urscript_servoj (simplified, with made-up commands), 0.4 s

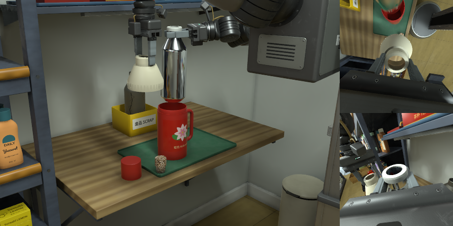R joints 61 30 -83 128 11 -45 59, 515 43 446, 64 77 -7, 77 -64 0, 42. L joints 122 27 -118 117 -66 19 78, 472 200 387, 1 -1 -100, -99 17 -1, 58. Torso joints 909. Base. Camera -328 975 588, 63 -70 -32, -74 -67 0
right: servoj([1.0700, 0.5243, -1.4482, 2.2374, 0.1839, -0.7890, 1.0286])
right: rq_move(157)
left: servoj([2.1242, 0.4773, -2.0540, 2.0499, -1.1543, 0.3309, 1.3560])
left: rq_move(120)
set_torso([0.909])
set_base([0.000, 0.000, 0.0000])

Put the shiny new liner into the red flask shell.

right: servoj([1.0912, 0.5005, -1.4693, 2.2135, 0.1632, -0.7498, 1.0588])
right: rq_move(174)
left: servoj([2.1242, 0.4784, -2.0538, 2.0518, -1.1538, 0.3302, 1.3569])
left: rq_move(148)
set_base([0.000, 0.000, 0.0003])
